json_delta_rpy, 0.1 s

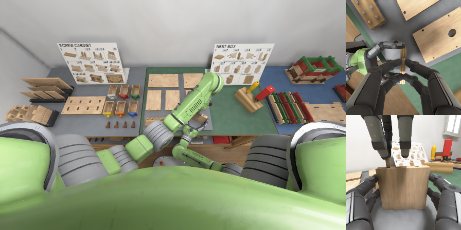R 403 -167 82, 87 -50 1, -50 -87 -1, 102, tips 18 -59 147, 18 59 147, -18 59 147, -18 -59 147. L 417 -161 155, 1 0 -100, 87 -50 1, 3, tips 18 9 146, 18 -10 147, -18 -6 145, -18 6 145. Base. Head 0 65. Camera 93 -2 787, 42 0 -91, 0 -100 0

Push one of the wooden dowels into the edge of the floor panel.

{"right": {"grip": 0.69}, "left": {"position": {"x": -0.2, "y": -0.3, "z": -2.3}, "grip": 0.00}}
